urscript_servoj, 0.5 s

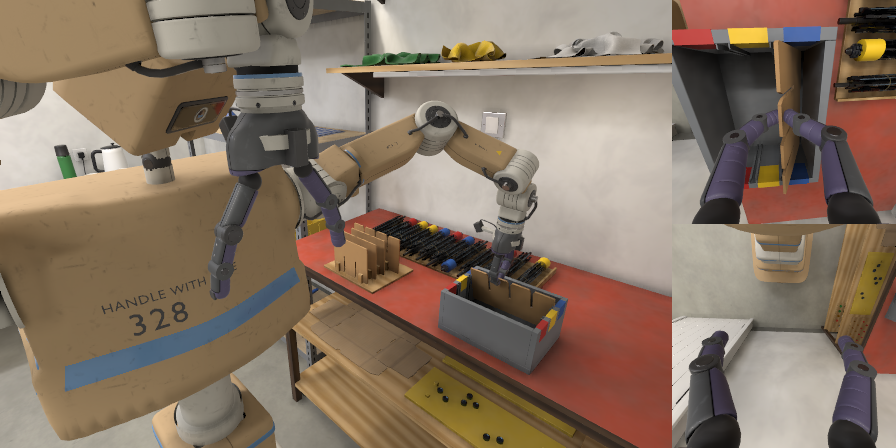R joints 154 -18 -138 56 70 96 -156, 282 34 1269, 0 0 -100, 0 100 0, 126, tips 0 -74 146, 0 74 147. L joints -25 114 -14 75 -57 27 -3, 235 695 935, -7 7 -100, -1 100 7, 0, tips 0 6 145, 0 -8 146. Torso joints 518. Base. Camera 577 -154 1447, -69 61 -39, 67 74 -4
servoj([2.6882, -0.3187, -2.4169, 0.9817, 1.2139, 1.6669, -2.7242]) # right
rq_move(0) # right
set_thumb([0.000, -0.074, 0.146]) # right
set_index([0.000, 0.074, 0.147]) # right
servoj([-0.4426, 1.9922, -0.2437, 1.3135, -1.0022, 0.4641, -0.0483]) # left
rq_move(255) # left
set_thumb([0.000, 0.006, 0.145]) # left
set_index([0.000, -0.008, 0.146]) # left
set_torso([0.518])
set_base([0.000, 0.000, 0.0000])

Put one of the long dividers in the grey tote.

servoj([2.6882, -0.3188, -2.4159, 0.9814, 1.2128, 1.6676, -2.7244]) # right
servoj([-0.4368, 1.9946, -0.2456, 1.3152, -1.0063, 0.4718, -0.0507]) # left
rq_move(244) # left
set_thumb([0.000, 0.011, 0.145]) # left
set_index([0.000, -0.013, 0.146]) # left
set_base([0.000, 0.000, -0.0005])
